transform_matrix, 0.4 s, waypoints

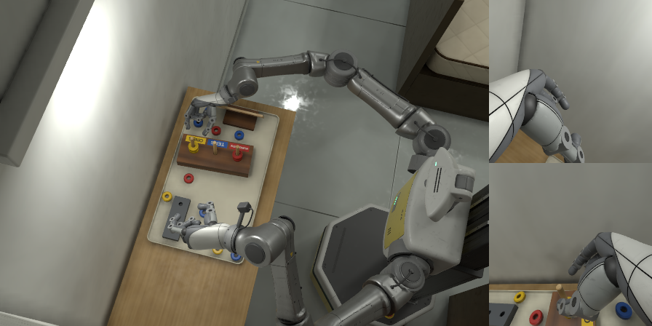R 845 -54 944, 5 73 -68, 100 -7 0, 27, tips 14 21 134, 16 81 135, 7 47 79, -11 45 69. L 702 314 1309, 58 -58 -57, -70 -71 1, 27, tips 15 -21 123, 16 -81 124, 7 -47 80, -11 -43 71. Camera 484 616 2517, 10 -36 -93, -95 -32 2
right matrix: 0.044 0.998 0.048 0.845 0.677 -0.065 0.733 -0.054 0.735 0.000 -0.678 0.944; gripper: 0.027; thumb: 0.014 0.021 0.134; index: 0.016 0.081 0.135; middle: 0.007 0.047 0.079; ring: -0.011 0.045 0.069
left matrix: 0.411 -0.702 0.581 0.702 -0.400 -0.712 -0.577 0.314 0.819 0.005 -0.574 1.309; gripper: 0.027; thumb: 0.015 -0.021 0.123; index: 0.016 -0.081 0.124; middle: 0.007 -0.047 0.080; ring: -0.011 -0.043 0.071

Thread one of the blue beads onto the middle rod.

right matrix: 0.084 0.993 0.081 0.800 0.695 -0.117 0.709 -0.002 0.714 -0.004 -0.701 1.003; middle: 0.006 0.047 0.079; ring: -0.011 0.043 0.071
left matrix: 0.412 -0.702 0.581 0.702 -0.400 -0.712 -0.578 0.314 0.819 0.006 -0.574 1.309; index: 0.017 -0.082 0.123
